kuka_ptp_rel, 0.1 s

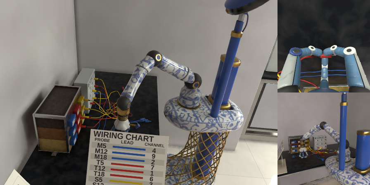R joints -4 54 36 86 -39 53 13, 541 233 24, 1 -2 -100, 77 63 0, 10, tips 0 -13 131, 10 2 130, -12 10 132. Torso joints 568. Base. Camera 677 1334 990, -17 -85 -50, -99 15 7

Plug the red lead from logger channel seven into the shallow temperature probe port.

PTP_REL {A1 -0.51, A2 0.14, A3 -0.03, A4 -0.41, A5 0.07, A6 0.23, A7 0.25}
GRIP(0.0)
